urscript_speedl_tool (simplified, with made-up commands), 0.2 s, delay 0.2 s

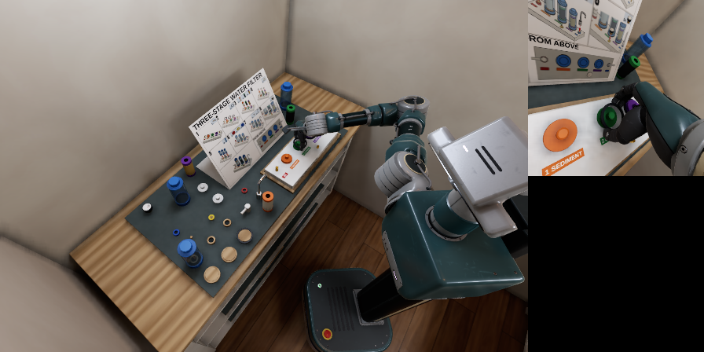R 150 879 782, 0 100 0, -14 0 99, 53, tips 15 11 125, 24 78 125, 6 79 125, -10 42 58, -22 41 52. Base. Camera 954, 0 82 57, 100 0 0

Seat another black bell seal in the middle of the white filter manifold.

speedl(in_tool([0.000, 0.000, 0.000, 0.00, 0.00, 0.00]), a=5)
rq_move(154)
set_thumb([-0.005, -0.003, -0.003])
set_index([0.000, 0.000, 0.000])
set_middle([0.000, 0.000, 0.000])
set_ring([0.001, 0.007, -0.005])
set_little([0.000, 0.000, 0.000])
set_base([0.000, 0.000, 0.00])
